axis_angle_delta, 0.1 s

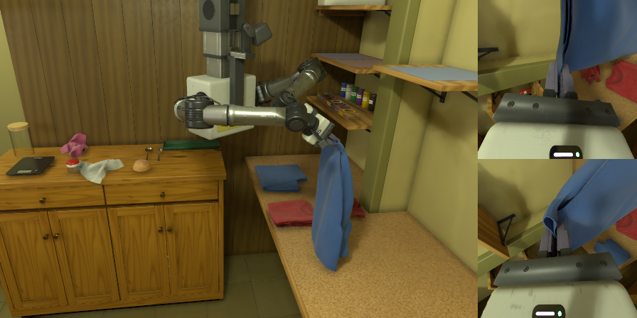R 694 -84 482, 40 75 -53, -29 -44 -85, 5. L 588 -10 481, 66 54 -53, -37 -37 -85, 5. Base. Camera 1304 -1105 891, -67 63 -39, 68 73 2

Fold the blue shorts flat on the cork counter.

right position: 0.0 0.0 0.0; rotation: 0.75 -0.65 0.06 0.2; gripper: 0.2
left position: 0.0 0.0 0.0; rotation: 0.74 -0.67 -0.05 0.2; gripper: 0.0
base: 0.0 0.0 0.0
